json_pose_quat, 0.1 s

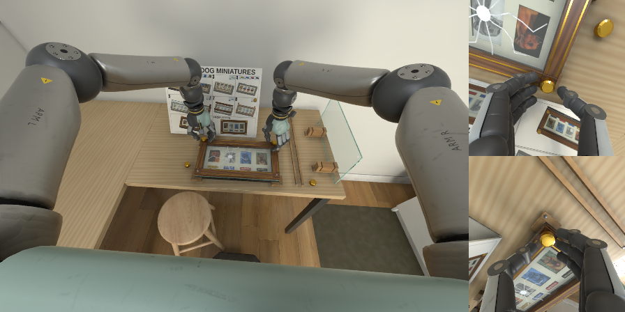R 631 -127 59, -3 -1 -100, -71 -71 3, 32, tips 0 -26 145, 23 24 147, 0 24 147, -23 24 146. L 642 179 59, 0 -3 -100, -25 97 -3, 33, tips 0 26 145, 23 -24 146, 0 -24 147, -23 -24 147. Base. Head 4 54. Camera 129 5 650, 58 4 -82, 7 -100 0
{"right": {"position": [0.631, -0.127, 0.059], "rotation": [0.012, 0.923, -0.384, -0.014], "gripper": 0.032, "thumb": [0.000, -0.026, 0.145], "index": [0.023, 0.024, 0.147], "middle": [0.000, 0.024, 0.147], "ring": [-0.023, 0.024, 0.146]}, "left": {"position": [0.642, 0.179, 0.059], "rotation": [0.000, 0.125, -0.992, 0.016], "gripper": 0.033, "thumb": [0.000, 0.026, 0.145], "index": [0.023, -0.024, 0.146], "middle": [0.000, -0.024, 0.147], "ring": [-0.023, -0.024, 0.147]}, "base": [0.000, 0.000, 0.000], "head": [0.070, 0.951]}

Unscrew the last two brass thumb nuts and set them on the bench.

{"right": {"position": [0.635, -0.125, 0.058], "rotation": [0.010, 0.808, -0.589, -0.015], "ring": [-0.023, 0.024, 0.147]}, "left": {"position": [0.643, 0.175, 0.059], "rotation": [0.005, -0.110, -0.994, 0.016], "thumb": [0.000, 0.026, 0.146], "index": [0.023, -0.023, 0.146], "middle": [0.000, -0.025, 0.146], "ring": [-0.023, -0.024, 0.146]}, "head": [0.068, 0.950]}
